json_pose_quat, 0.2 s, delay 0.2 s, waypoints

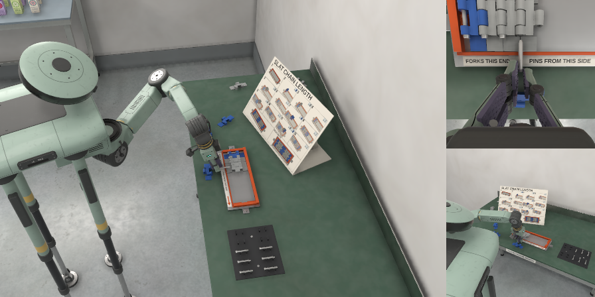R 595 -204 910, 26 -9 -96, -31 -95 0, 8. Base. Camera 70 -1339 2349, 30 61 -73, 90 -44 -1
{"arm": {"position": [0.595, -0.204, 0.910], "rotation": [0.022, 0.978, -0.156, 0.139], "gripper": 0.008}, "base": [0.000, 0.000, 0.000]}

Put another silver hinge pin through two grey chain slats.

{"arm": {"position": [0.602, -0.206, 0.910], "rotation": [0.023, 0.978, -0.156, 0.138], "gripper": 0.000}}
